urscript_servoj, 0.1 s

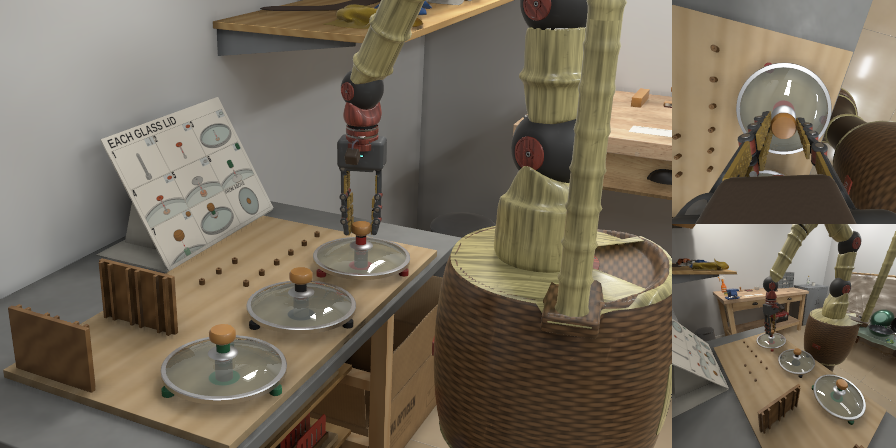R joints 32 4 42 104 -1 31 54, 409 -239 109, -1 0 -100, -100 -9 1, 40. Torso joints 262. Base. Camera -52 1391 772, 28 -89 -37, -95 -30 1
servoj([0.5564, 0.0624, 0.7346, 1.8152, -0.0184, 0.5358, 0.9391])
rq_move(178)
set_torso([0.262])
set_base([0.000, 0.000, 0.0000])

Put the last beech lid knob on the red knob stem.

servoj([0.5594, 0.0606, 0.7389, 1.8171, -0.0030, 0.5228, 1.4118])
rq_move(192)
set_base([0.000, 0.000, 0.0002])
